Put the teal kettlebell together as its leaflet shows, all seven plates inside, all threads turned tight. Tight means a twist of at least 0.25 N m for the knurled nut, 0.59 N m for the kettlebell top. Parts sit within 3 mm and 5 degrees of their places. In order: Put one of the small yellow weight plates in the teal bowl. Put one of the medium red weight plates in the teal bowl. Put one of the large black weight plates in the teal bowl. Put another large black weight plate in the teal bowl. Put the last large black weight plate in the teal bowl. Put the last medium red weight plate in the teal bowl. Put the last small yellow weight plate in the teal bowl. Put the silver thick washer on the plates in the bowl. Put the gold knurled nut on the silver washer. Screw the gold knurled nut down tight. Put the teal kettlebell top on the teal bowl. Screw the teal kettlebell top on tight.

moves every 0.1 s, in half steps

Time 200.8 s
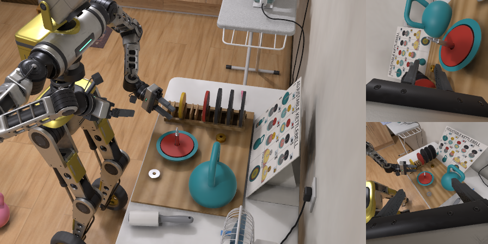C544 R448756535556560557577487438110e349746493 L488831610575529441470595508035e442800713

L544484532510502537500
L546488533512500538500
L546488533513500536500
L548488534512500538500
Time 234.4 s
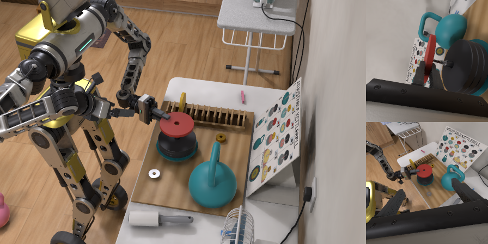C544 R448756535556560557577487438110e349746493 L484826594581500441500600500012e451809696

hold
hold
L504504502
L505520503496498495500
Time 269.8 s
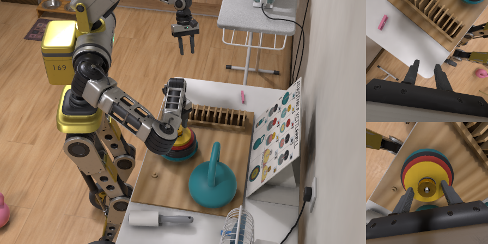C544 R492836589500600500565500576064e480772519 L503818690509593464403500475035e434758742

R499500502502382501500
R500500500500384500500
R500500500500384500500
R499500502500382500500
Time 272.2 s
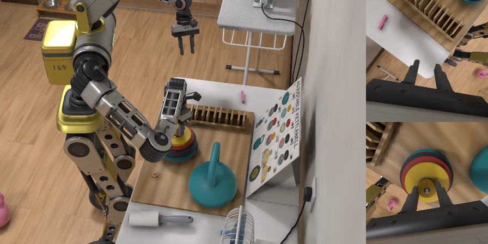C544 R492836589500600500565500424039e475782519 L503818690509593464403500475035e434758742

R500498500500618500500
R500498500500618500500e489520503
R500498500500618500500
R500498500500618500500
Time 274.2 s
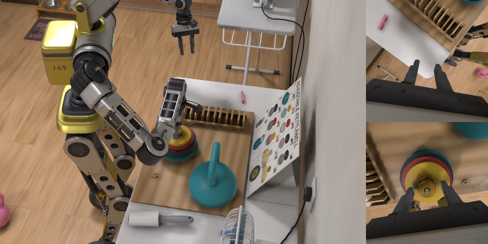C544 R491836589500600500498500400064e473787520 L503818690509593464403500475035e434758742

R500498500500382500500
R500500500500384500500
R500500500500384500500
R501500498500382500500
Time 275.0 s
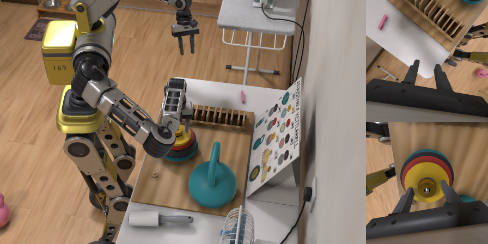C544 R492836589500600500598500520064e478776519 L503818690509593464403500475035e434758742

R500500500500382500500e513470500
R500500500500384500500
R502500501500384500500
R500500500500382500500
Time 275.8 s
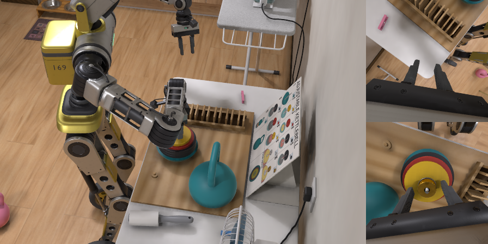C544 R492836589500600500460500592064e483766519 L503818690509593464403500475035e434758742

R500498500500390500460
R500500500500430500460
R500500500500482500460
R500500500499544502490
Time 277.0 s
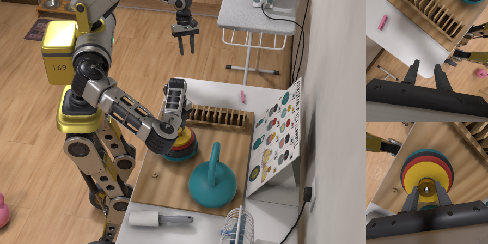C544 R492836589500600500583500556038e480772518 L503818690509593464403500475035e434758742

R499500502500620500500
R499500502500618500500
R500500500500618500500
R500500500500618500500
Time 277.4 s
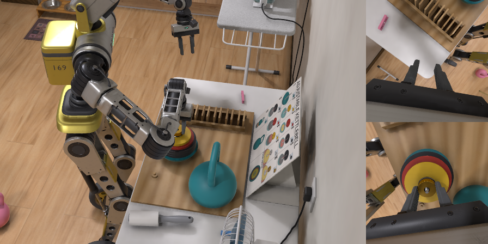C544 R492836589500600500595500470038e478777518 L503818690509593464403500475035e434758742

R500500500500618500500
R502500501500618500500
R502500501500618500500
R502500501500618500500
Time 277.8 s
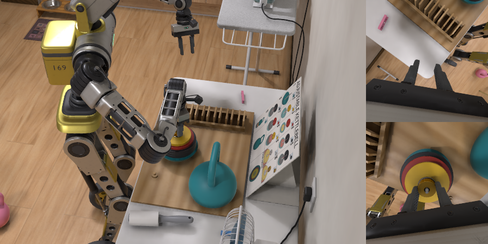C544 R491836589500600500537500407038e475783519 L503818690509593464403500475035e434758742

R502500501500618500500
R502500501500618500500
R502500501500618500500
R500500500500620500500e485524508
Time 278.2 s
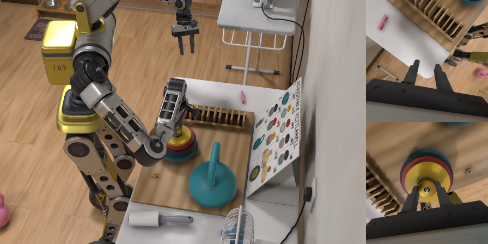C544 R491836589500600500450500413038e471789521 L503818690509593464403500475035e434758742

R501500498500620500500
R501500498500618500500
R501500498500610500500
R501500498500568500500
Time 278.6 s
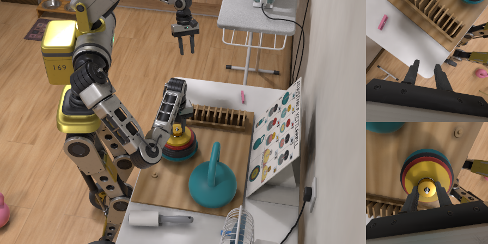C544 R492836589500600500402500478038e467795523 L503818690509593464403500475035e434758742

R501500498500524500500
hold
hold
R501500498500450500526
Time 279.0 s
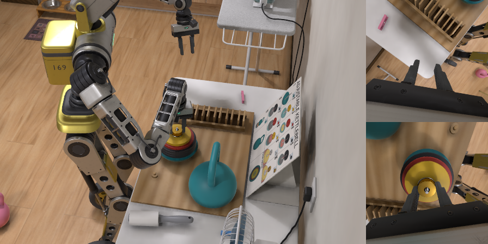C544 R492836589500600500402500478038e466796523 L503818690509593464403500475035e434758742

R501500498500402500500
R500500500500384500500
R499500502500382500500
R499500502500384500500
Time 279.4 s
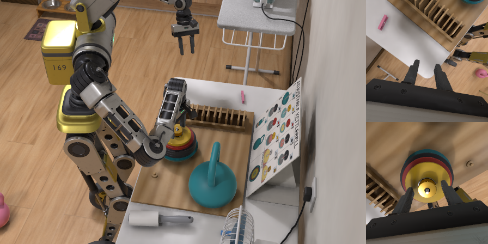C544 R492836589500600500454500411064e471790521 L503818690509593464403500475035e434758742

R500500500500384500500
R500500500500384500500
R498500499500384500500
R500500500500384500500
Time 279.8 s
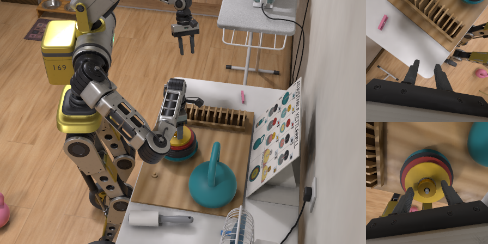C544 R492837589501600500539500408064e474784519 L503818690509593464403500475035e434758742

R500500500499384502500
R500500500499384502500
R500500500502384501500
R500500500502386501500
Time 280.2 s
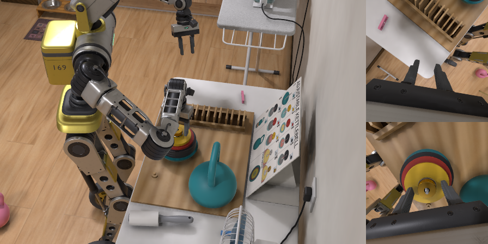C544 R492837589500600500592500461064e477779519 L503818690509593464403500475035e434758742

R500498500500386500500
R500498500500384500500
R500500500500384500500e513470500
R500500500500384500500
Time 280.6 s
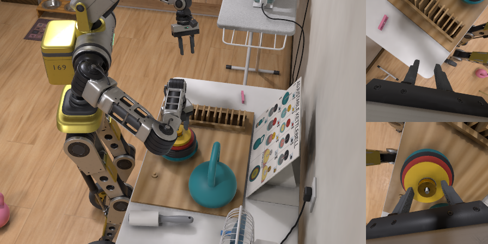C544 R492836589500600500583500555064e480773519 L503818690509593464403500475035e434758742

R500500500500384500500
R499500502500384500500
R499500502500384500500
R500500500499384502500
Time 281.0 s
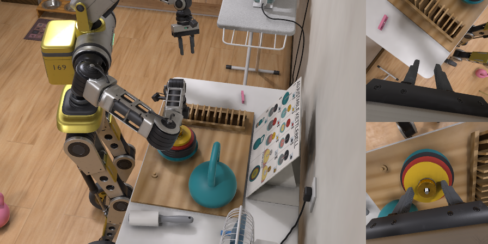C544 R491837589500600500510500599064e482768519 L503818690509593464403500475035e434758742

R500500500499392502460
R500500500500432500460
R500500500500482500460
R500500500500542500490
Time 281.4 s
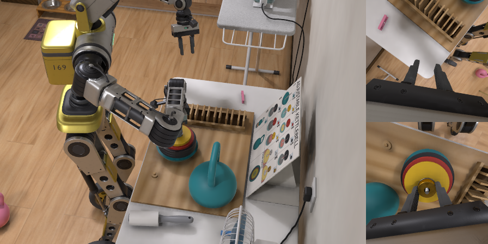C544 R492837589500600500475500597038e483766520 L503818690509593464403500475035e434758742

R500500500500592500490
R500500500500612500490
R500500500500616500500
R500500500501616498500
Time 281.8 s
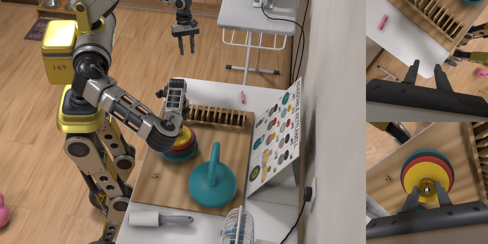C544 R492837589500600500555500583038e481770519 L503818690509593464403500475035e434758742

R500500500501616498500
R500500500501616498500
R500500500500616500500e492516498
R500500500500616500500
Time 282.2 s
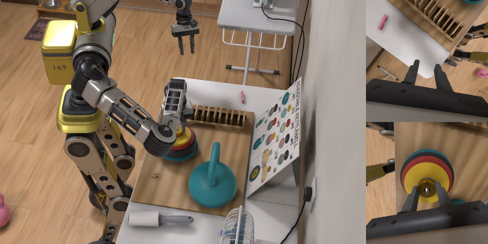C544 R492837589500600500599500511038e479775519 L503818690509593464403500475035e434758742

R500500500500616500500
R500500500500616500500
R500500500500616500500
R500500500498616499500
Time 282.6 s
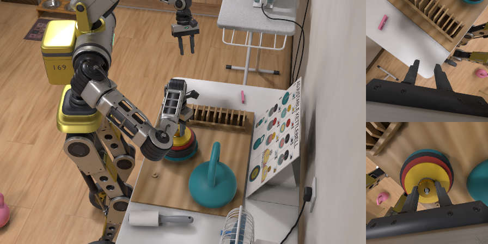C544 R492837589500600500572500430038e476780519 L503818690509593464403500475035e434758742

R500500500498616499500
R500500500498616499500
R500500500498616499500
R500500500500616500500
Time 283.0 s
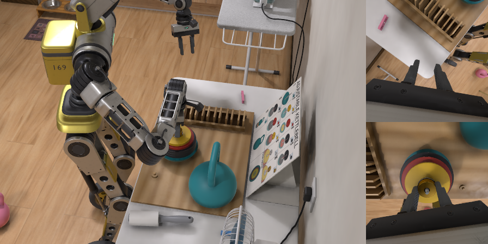C544 R492837589500600500492500400038e473786520 L503818690509593464403500475035e434758742

R500500500500616500500
R500500500500616500500
R500500500500608500500
R500498500500568500500
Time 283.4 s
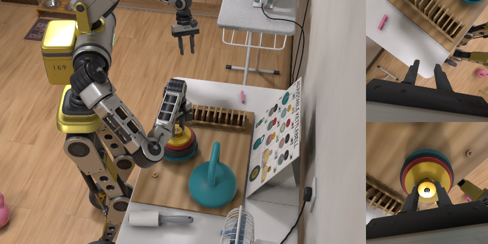C544 R492837589500600500423500436039e469792521 L503818690509593464403500475035e434758742

hold
hold
R500500500500504500500
R500500500500504500517
R500500500500502500500
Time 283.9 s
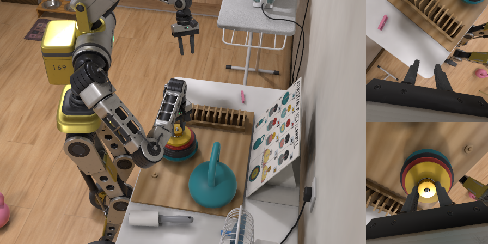C544 R492837589500600500421500439046e469793522 L503818690509593464403500475035e434758742

R500498500500498500500
R500488500500490500500
R500476500500482500500
R500458500500468500500e525468495
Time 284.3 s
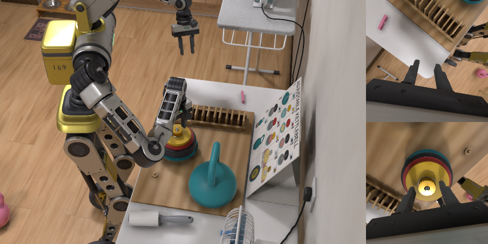C544 R492834589500600500425500433056e470792522 L503818690509593464403500475035e434758742

R502440496500454500500e539440486
R506430489499440502500e541418478
R510428481499430502500e528424476
R519434467500426500500
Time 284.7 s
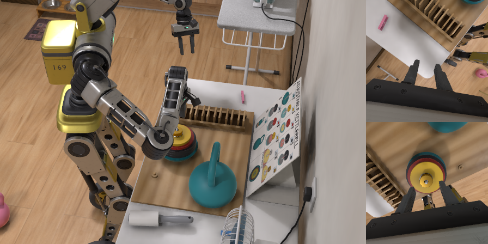C544 R493820587500600500461500408056e477776518 L503818690509593464403500475035e434758742

R528444456500424500500
R537458443500422500500
R543470432500422500500
R549478424500422500500
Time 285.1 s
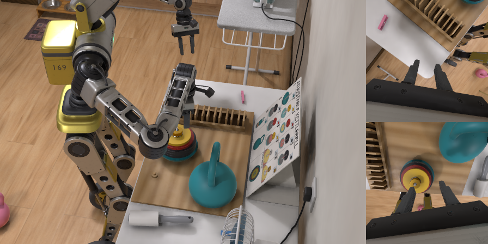C544 R501810575500600500518500402056e474767509 L503818690509593464403500475035e434758742

R553484417500422500500
R554486415500422500500
R554488415500422500500
R553492417498424499500
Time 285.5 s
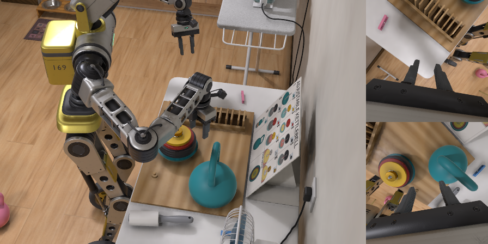C544 R512807557500600501569501428056e467762501 L503818690509593464403500475035e434758742

R549496420498426499500
R543502432498436499500
R533508445500446500500
R524510463500462500500
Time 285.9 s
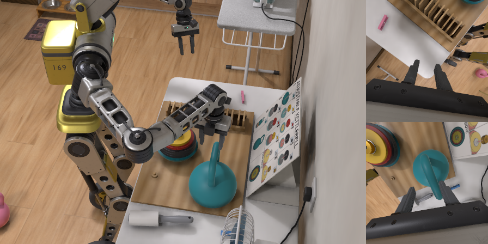C544 R522807541499600500595501469056e464760499 L503818690509593464403500475035e434758742

R514510478498476499500
R506506489498488499500
R502502496
hold
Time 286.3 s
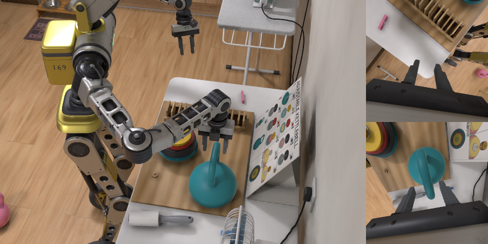C544 R524808538500600500598500480056e464760498 L503818690509593464403500475035e434758742

hold
R501520507501500498500
R503540511
R503548508
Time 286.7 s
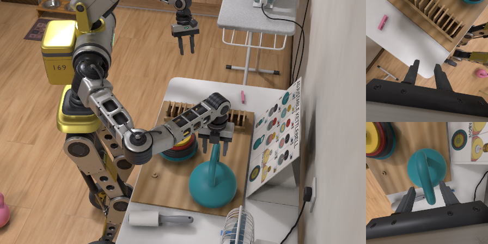C544 R524814540501600500598499480056e464762499 L503818690509593464403500475035e434758742

R501542503
R500526500
R500508500500498500500
hold
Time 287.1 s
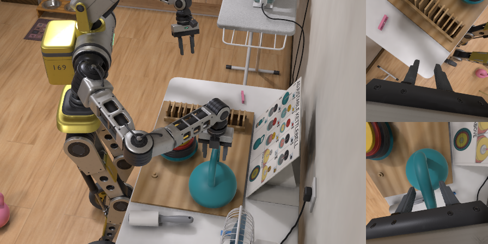C544 R524818540500600500598500480056e464764499 L503818690509593464403500475035e434758742

R500500500500500500460
R500500500500500500460
R500500500500500500460
R500500500500500500490
R500496500500500500490
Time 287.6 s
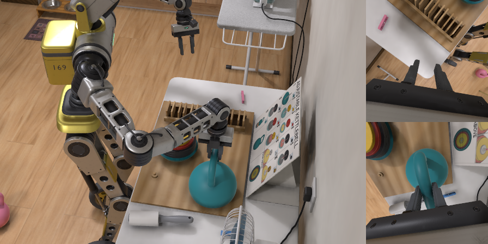C544 R524818540500600500598500480025e464764499 L503818690509593464403500475035e434758742

R500476500500500500490
R499448502
R499408506
R495380513
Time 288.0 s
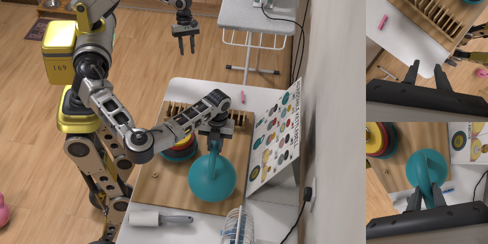C544 R524806541499600500598500480025e465761499 L503818689509593464403500475035e434758742

R483382527501500498500
R472398544e515464506
R460418563e513460505
R452436574e518452509
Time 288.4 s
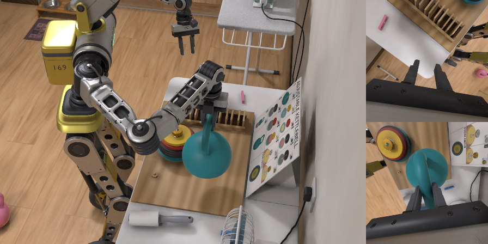C544 R517787551500600500598500480025e468753501 L503818689509593464403500475035e434758742

R445456584e523458517
R442472589e525464522 Le500498500
R440480593e532466530
R440486593
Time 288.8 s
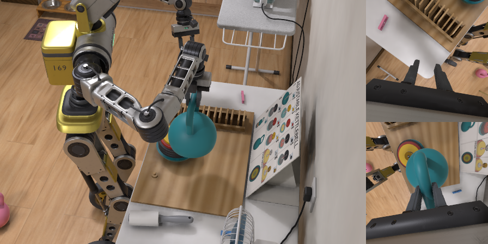C544 R504782570500600500598500480025e474745505 L503818689509593464403500475035e434758742

R440488593
R444492590
R454496571
R468500549
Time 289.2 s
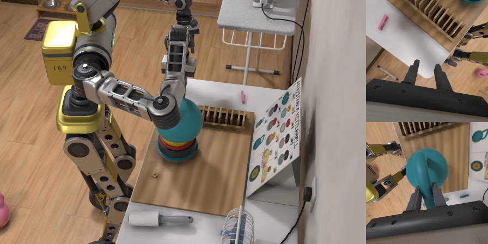C544 R493782587500600500598500480025e483743516 L503818690509593464403500475035e434758742

R485500524
R495496509
hold
hold
R500512500
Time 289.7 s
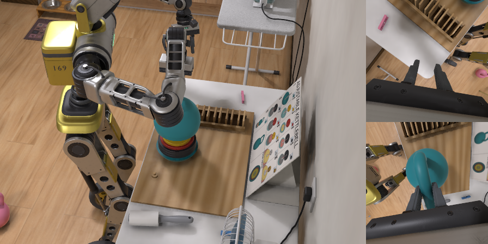C544 R492783589500600500598500480025e485743519 L503818690509593464403500475035e434758742

R499534502
R497550501
R498556499
R498558499
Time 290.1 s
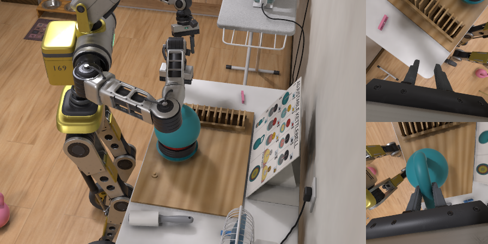C544 R492795590501600501598499480025e484749518 L503818690509593464403500475035e434758742

R500556500
R500542500
R498528499
R497516501
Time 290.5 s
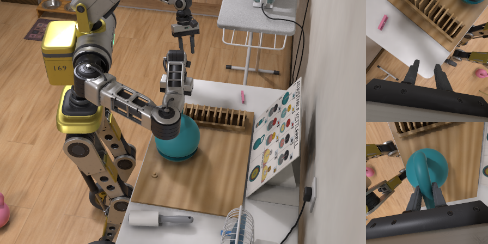C544 R492806589500600500598500480025e484755518 L503818690509593464403500475035e434758742

R497510501
R500504500
R500500500
hold
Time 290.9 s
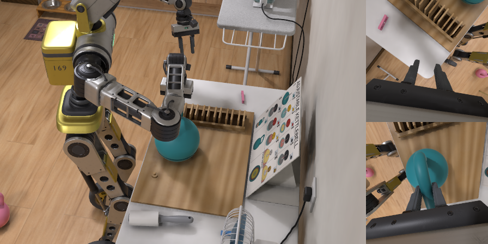C544 R492809590500600500598500480025e484757518 L503818690509593464403500475035e434758742

hold
R498496499500544500500
R498496499500588500500
R498496499500602500500
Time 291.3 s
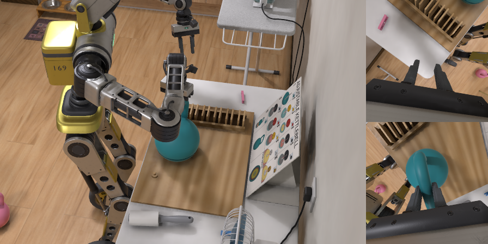C544 R492809590500600500581500441025e484758518 L503818690509593464403500475035e434758742

R498502499500594500515e499498497
R498502499500560500500
R498502499500522500500
hold
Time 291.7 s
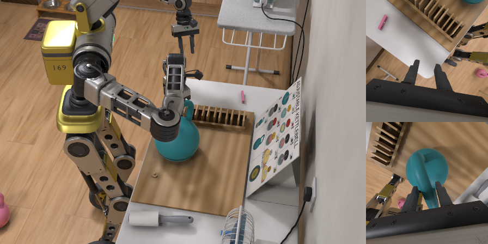C544 R492809589501600500554500416040e484757518 L503818690509593464403500475035e434758742

R500500500500500500500
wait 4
R500480500
R500458496500500500460
R503450472
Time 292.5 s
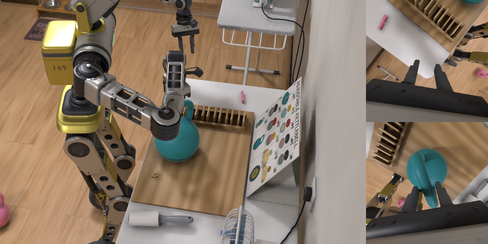C544 R492805589501600500554500416040e484755517 L503818690509593464403500475035e434758742

R507460447
R508498437
R506536446
R503550468
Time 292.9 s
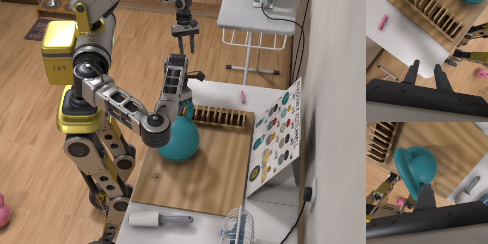C544 R493804578501600500554500416000e476754507 L503818689509593464403500475035e434758742

R498544490499498502500
R485526499500490500500
R470510502500480500500
R455500513500474500500
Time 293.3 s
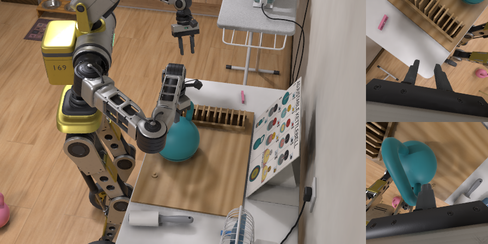C544 R490810576500600500560500420000e474757506 L503818690509593464403500475035e434758742

R448500527500474500500
R451500551500474500500
R455500578499472502500
R485500589499472502500
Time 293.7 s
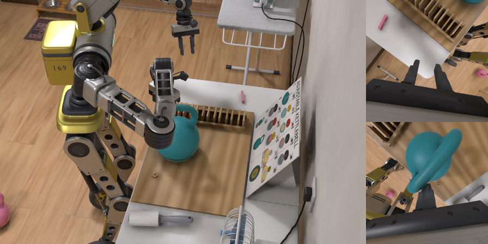C544 R480810586501600500575499434000e481759515 L503818689509593465403500475035e434758742

R521500588502474501500
R555500572502474501500
R580498549500474500500e524486544
R593498508500476500500
